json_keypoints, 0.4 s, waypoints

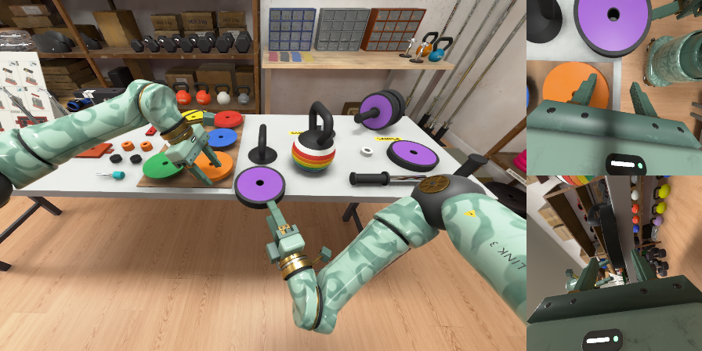R 457 3 14, 91 41 2, 1 2 -100, 58. L 543 171 69, -1 -41 -91, -99 14 -5, 60. Base. Head 4 45. Camera 188 6 420, 71 5 -71, 7 -100 0
{"right": {"points": [347.4, -46.1, 11.3, 456.4, 2.0, 52.7, 457.5, 3.7, -24.9]}, "left": {"points": [544.4, 220.7, 178.7, 503.6, 177.0, 67.2, 582.9, 165.8, 71.4]}, "base": [0.0, 0.0, 0.000], "head": [0.068, 0.784]}

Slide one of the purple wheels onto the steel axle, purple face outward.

{"right": {"points": [398.7, -30.8, 12.5, 507.6, 18.8, 52.3, 508.1, 19.2, -25.4]}, "left": {"points": [544.2, 220.8, 178.8, 503.3, 177.1, 67.4, 582.5, 165.9, 71.5]}, "base": [-0.1, 0.0, 0.000]}
